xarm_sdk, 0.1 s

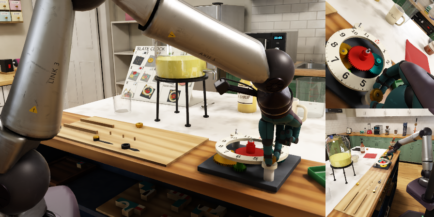R 580 33 71, -1 0 -100, 72 70 -1, 19, tips 14 28 124, 23 63 125, 6 61 125, -10 41 57, -21 40 52. Base. Camera 187 -543 359, 24 94 -25, 97 -26 -3
arm.set_servo_cartesian([580.2, 32.9, 70.9, -179.4, -0.3, 134.1])
arm.set_gripper_position(165)
arm.move_thumb(14.4, 28.1, 124.2)
arm.move_index(23.5, 62.5, 124.8)
arm.move_middle(6.0, 61.0, 124.9)
arm.move_ring(-10.0, 40.9, 57.4)
arm.move_little(-21.3, 39.9, 52.4)
base.move(0.0, 0.0, 0.0)

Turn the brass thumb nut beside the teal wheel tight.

arm.set_servo_cartesian([579.9, 33.3, 71.4, -179.9, 0.2, 107.1])
arm.set_gripper_position(32)
arm.move_thumb(17.0, 42.4, 120.2)
arm.move_index(23.1, 56.1, 123.2)
arm.move_middle(5.8, 55.2, 122.7)
arm.move_ring(-10.4, 41.3, 56.7)
arm.move_little(-20.8, 40.0, 52.3)
base.move(0.0, 0.1, 0.0)
